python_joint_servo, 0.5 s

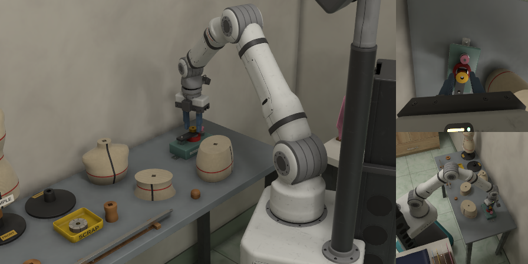R joints 41 39 93 0 48 -120, 495 -383 86, -1 0 -100, -98 19 1, 37. Torso joints 371. Base. Camera -137 1316 984, 30 -84 -45, -94 -33 -2
arm.servo_j([0.721, 0.678, 1.625, -0.003, 0.846, -2.098])
arm.gripper.move(0.037)
torso.move(0.371)
base.move(0.000, 0.000, 0.000)

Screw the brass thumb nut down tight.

arm.servo_j([0.720, 0.678, 1.625, -0.003, 0.846, -2.091])
arm.gripper.move(0.000)
